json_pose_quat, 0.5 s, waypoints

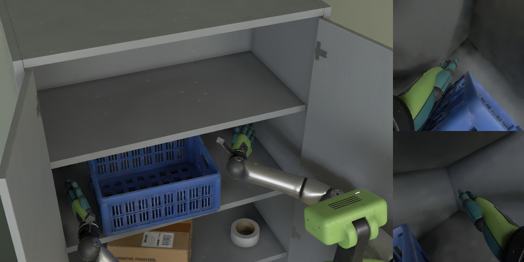R 779 173 133, 80 35 -50, 54 -77 33, 30, tips 55 104 74, 27 144 97, 4 153 102, -17 145 97, -39 119 90. L 574 638 124, 84 -54 2, -53 -83 -16, 30, tips 56 -104 75, 27 -143 97, 4 -153 102, -17 -145 97, -40 -123 85. Camera -862 481 1357, 81 -10 -58, -12 -99 0
{"right": {"position": [0.779, 0.173, 0.133], "rotation": [0.007, -0.797, -0.336, -0.501], "gripper": 0.030, "thumb": [0.055, 0.104, 0.074], "index": [0.027, 0.144, 0.097], "middle": [0.004, 0.153, 0.102], "ring": [-0.017, 0.145, 0.097], "little": [-0.039, 0.119, 0.090]}, "left": {"position": [0.574, 0.638, 0.124], "rotation": [0.146, 0.655, -0.248, 0.699], "gripper": 0.030, "thumb": [0.056, -0.104, 0.075], "index": [0.027, -0.143, 0.097], "middle": [0.004, -0.153, 0.102], "ring": [-0.017, -0.145, 0.097], "little": [-0.040, -0.123, 0.085]}}

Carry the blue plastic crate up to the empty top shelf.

{"right": {"position": [0.788, 0.224, 0.115], "rotation": [0.164, -0.728, -0.333, -0.576], "index": [0.027, 0.143, 0.097], "middle": [0.005, 0.153, 0.102], "ring": [-0.018, 0.145, 0.098], "little": [-0.040, 0.123, 0.085]}, "left": {"position": [0.606, 0.622, 0.118], "rotation": [0.214, 0.639, -0.275, 0.686], "little": [-0.039, -0.122, 0.086]}}
